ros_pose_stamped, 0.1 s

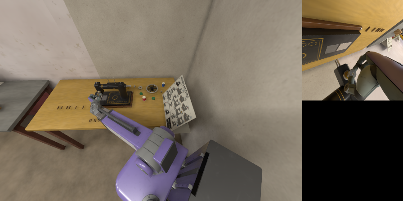R 742 -145 954, 49 -87 7, 78 40 -48, 2, tips 19 31 104, 18 64 105, 7 32 72, -8 29 65, -17 31 57. Base. Head -55 52. Camera -1 109 1669, 35 -50 -79, -82 -58 0
pose: {position: {x: 0.7423, y: -0.1452, z: 0.9542}, orientation: {x: 0.189, y: 0.657, z: -0.514, w: 0.518}}
gripper: {position: 0.0017}
thumb: {thumb_x: 0.0190, thumb_y: 0.0311, thumb_z: 0.1040}
index: {index_x: 0.0181, index_y: 0.0637, index_z: 0.1048}
middle: {middle_x: 0.0071, middle_y: 0.0319, middle_z: 0.0717}
ring: {ring_x: -0.0076, ring_y: 0.0289, ring_z: 0.0650}
little: {little_x: -0.0170, little_y: 0.0310, little_z: 0.0571}
base: {forward: 0.0000, left: 0.0000, turn_left: 0.000}
head: {pan: -0.958, tilt: 0.908}

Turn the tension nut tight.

pose: {position: {x: 0.7417, y: -0.1468, z: 0.9536}, orientation: {x: 0.316, y: 0.626, z: -0.408, w: 0.584}}
gripper: {position: 0.0000}
thumb: {thumb_x: 0.0182, thumb_y: 0.0399, thumb_z: 0.0995}
index: {index_x: 0.0202, index_y: 0.0531, index_z: 0.0991}
middle: {middle_x: 0.0071, middle_y: 0.0323, middle_z: 0.0708}
ring: {ring_x: -0.0086, ring_y: 0.0288, ring_z: 0.0624}
little: {little_x: -0.0165, little_y: 0.0311, little_z: 0.0576}
